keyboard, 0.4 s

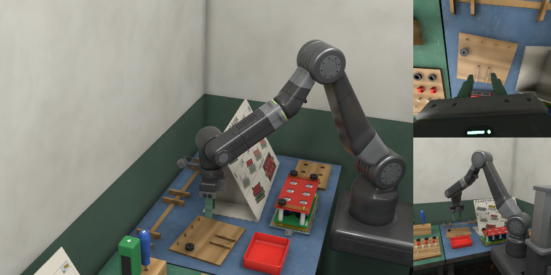R 24 863 1302, 0 100 0, 18 0 98, 40. Base. Camera 1766, 1 43 90, 100 -2 0

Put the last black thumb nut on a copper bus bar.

> a52 f49 s39 q8
